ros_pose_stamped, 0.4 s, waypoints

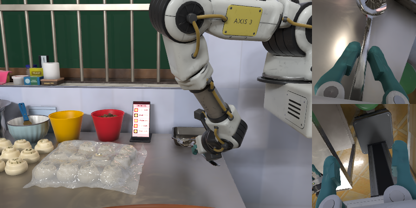R 401 21 319, 0 0 -100, 0 -100 0, 72. L 224 349 77, 78 29 -56, 34 -94 -1, 10. Camera -552 437 388, 97 6 -22, 6 -100 0
right_pose: {position: {x: 0.4009, y: 0.0211, z: 0.3187}, orientation: {x: 1.000, y: 0.000, z: -0.001, w: 0.001}}
right_gripper: {position: 0.0720}
left_pose: {position: {x: 0.2245, y: 0.3493, z: 0.0770}, orientation: {x: -0.869, y: -0.151, z: -0.463, w: 0.084}}
left_gripper: {position: 0.0102}

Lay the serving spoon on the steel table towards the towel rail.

right_pose: {position: {x: 0.4010, y: 0.0209, z: 0.3188}, orientation: {x: 1.000, y: 0.000, z: -0.001, w: 0.000}}
left_pose: {position: {x: 0.1836, y: 0.3699, z: 0.0400}, orientation: {x: -0.857, y: -0.161, z: -0.481, w: 0.093}}
left_gripper: {position: 0.0076}
